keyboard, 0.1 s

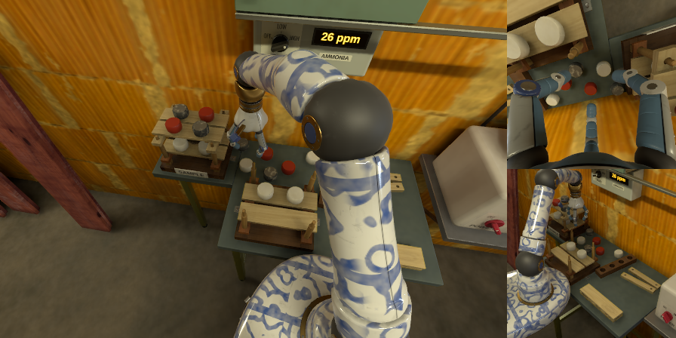R -7 556 482, 0 100 -1, -55 1 83, 70, tips 0 -43 147, 37 21 147, -37 21 146. Base. Head 18 55. Camera 1556, 0 82 57, 100 0 0

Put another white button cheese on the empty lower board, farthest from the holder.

> a5 f20 w12 q3
